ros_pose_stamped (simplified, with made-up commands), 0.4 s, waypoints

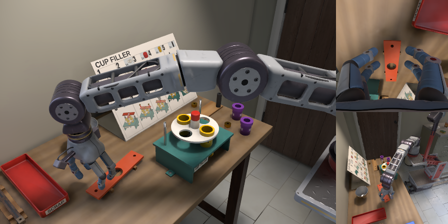R 823 554 78, 2 -11 -99, 98 22 0, 60, tips 18 -38 147, 18 38 147, -18 38 146, -18 -38 147. Base. Camera 284 836 657, 57 -61 -55, -74 -68 -1
pose: {position: {x: 0.8229, y: 0.5535, z: 0.0780}, orientation: {x: 0.624, y: 0.780, z: -0.035, w: 0.041}}
gripper: {position: 0.0599}
thumb: {thumb_x: 0.0181, thumb_y: -0.0383, thumb_z: 0.1468}
index: {index_x: 0.0184, index_y: 0.0376, index_z: 0.1469}
middle: {middle_x: -0.0184, middle_y: 0.0383, middle_z: 0.1465}
ring: {ring_x: -0.0184, ring_y: -0.0378, ring_z: 0.1466}
base: {forward: 0.0000, left: 0.0000, turn_left: 0.000}

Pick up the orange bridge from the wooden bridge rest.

pose: {position: {x: 0.8216, y: 0.5548, z: 0.0215}, orientation: {x: 0.643, y: 0.764, z: -0.033, w: 0.042}}
gripper: {position: 0.0603}
thumb: {thumb_x: 0.0181, thumb_y: -0.0384, thumb_z: 0.1468}
middle: {middle_x: -0.0184, middle_y: 0.0382, middle_z: 0.1468}
ring: {ring_x: -0.0184, ring_y: -0.0381, ring_z: 0.1467}
